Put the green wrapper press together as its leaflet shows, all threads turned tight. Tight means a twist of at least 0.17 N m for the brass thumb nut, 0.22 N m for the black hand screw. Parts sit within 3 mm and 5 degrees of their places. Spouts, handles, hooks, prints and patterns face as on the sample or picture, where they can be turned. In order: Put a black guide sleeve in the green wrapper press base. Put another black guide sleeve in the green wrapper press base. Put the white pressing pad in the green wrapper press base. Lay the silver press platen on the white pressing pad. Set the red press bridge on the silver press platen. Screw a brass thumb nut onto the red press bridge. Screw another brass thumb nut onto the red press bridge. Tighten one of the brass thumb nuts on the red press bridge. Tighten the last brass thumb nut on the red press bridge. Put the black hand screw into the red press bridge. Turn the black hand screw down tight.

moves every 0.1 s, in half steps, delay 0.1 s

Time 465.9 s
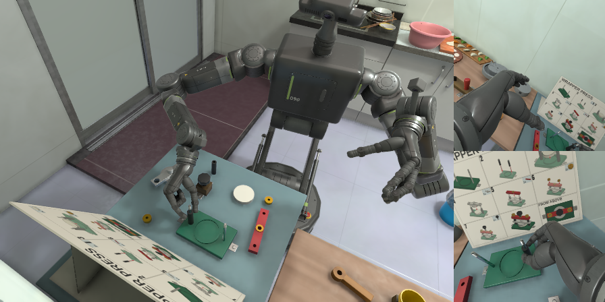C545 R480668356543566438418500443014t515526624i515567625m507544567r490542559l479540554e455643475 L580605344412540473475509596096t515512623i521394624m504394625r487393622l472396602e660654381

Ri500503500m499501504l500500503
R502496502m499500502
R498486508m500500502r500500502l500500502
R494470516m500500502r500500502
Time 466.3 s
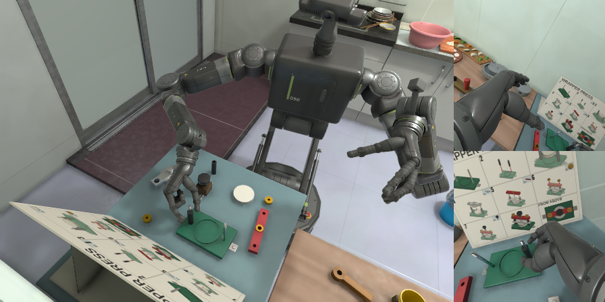C545 R480668356543566438418500443021t515522624i515572626m506544571r490540564l478540557e455643475 L580605344412540473475509596096t515512623i521394624m504394625r487393622l472396602e660654381

R489452530500498500500m500500502l500500501
R491444546500494500500l500500501
R496444570500486502500
R505454590502478502500m500499501
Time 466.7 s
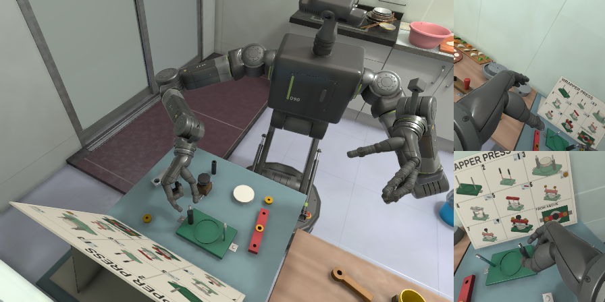C545 R478660362545566439419500441022t515522624i515572626m506544573r490540565l478540558e452636483 L580605344412540473475509596096t515512623i521394624m504394625r487393622l472396602e660654381

R513468606502474502500l501499501
R519478611502472502500m500500501
R523488611502472502500
R527494611504472502500
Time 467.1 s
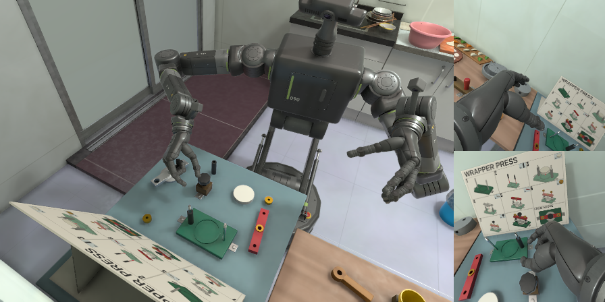C545 R481654382553567448430500429021t515522624i515572626m506543574r490540566l479539559e451624503 L580605345412540473475509596096t515512623i521394624m504394625r487393622l472396602e660654381

R529502609504472502500
R531508607502472502500
R533516591502476502500
R532524573502482502500e525456551
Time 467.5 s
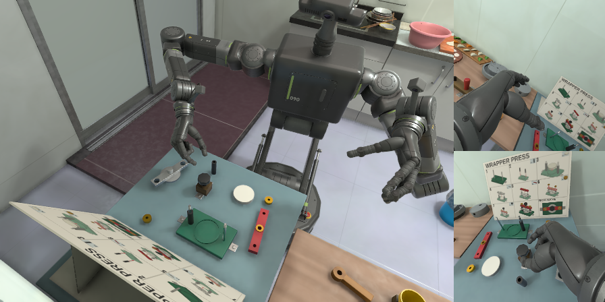C545 R485655400559569457441500419021t515522624i515572626m506544574r490540566l479539559e454613517 L580605344412540473475509596096t515512623i521394624m504394625r487393622l472396602e660654381

R527526545502488500500
R519522523
R514514506500496500500
hold
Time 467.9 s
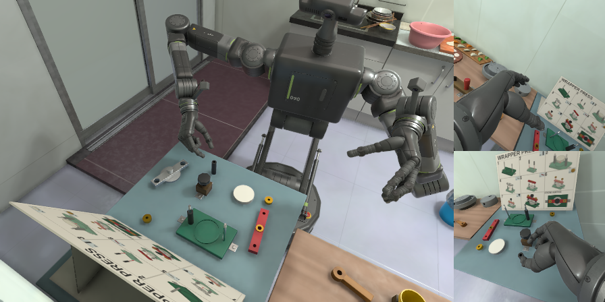C545 R490659410562569463449500414021t515522624i515572626m506544574r490540566l479539559e458607523 L580605345412540473475509596096t515512623i521394624m504394625r487393622l472396602e660654381

hold
hold
R508512496
R514528490
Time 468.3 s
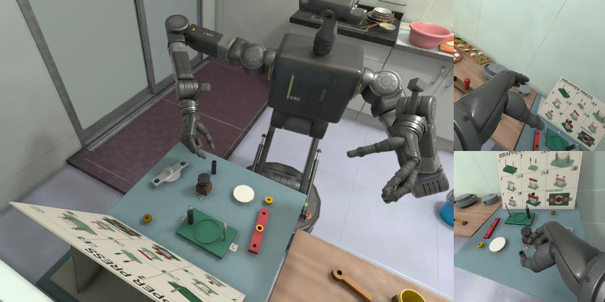C545 R491661410562570464449500414021t515522624i515572626m506544574r490540566l479539559e457608523 L580605345412540473475509596096t515512623i521394624m504394625r487393622l472396602e660654381

R522542487
R522544487
R522538489
R516528492
